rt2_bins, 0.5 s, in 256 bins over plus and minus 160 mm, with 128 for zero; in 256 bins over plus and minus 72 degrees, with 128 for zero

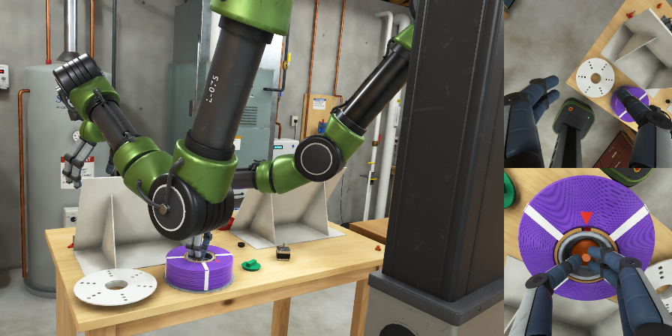R 587 -25 925, 1 0 -100, -51 86 -1, 8, tips 0 -17 145, 12 8 147, -12 6 146. L 572 273 1180, 33 3 -94, 42 -90 11, 84, tips 0 51 146, 12 -50 147, -12 -50 147. Base. Camera -352 569 1379, 77 -62 -17, -62 -78 7

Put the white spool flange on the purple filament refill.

0 109 99 165 132 111 132 211 128 128 128 128 136 128 128 136 128 154 83 39 124 137 134 84 128 128 128 128 128 128 128 128 128 128 128 128
